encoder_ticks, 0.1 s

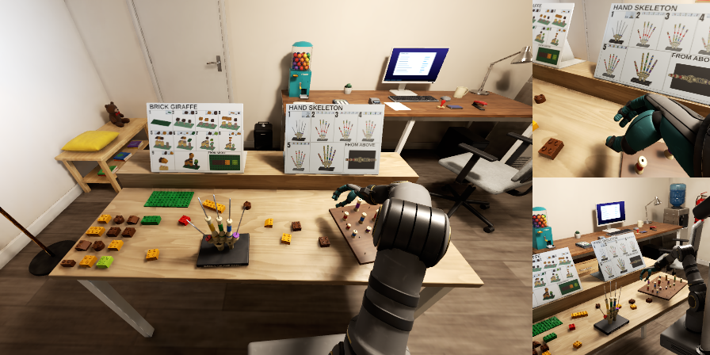R joints 26 33 -12 89 69 59 -55, 545 -147 879, 7 62 -78, 99 -11 0, 25, tips 12 21 105, 20 58 105, 5 59 105. Torso joints 431. Base. Camera 26 152 1415, 78 -6 -62, -7 -100 0
2348,2425,1910,3066,2829,2723,1425,25,12,21,105,20,58,105,5,59,105,431,0,0,2048

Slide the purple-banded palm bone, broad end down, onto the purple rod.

2391,2538,1885,2888,2803,2746,1466,25,12,20,105,20,58,105,5,59,105,431,0,0,2048
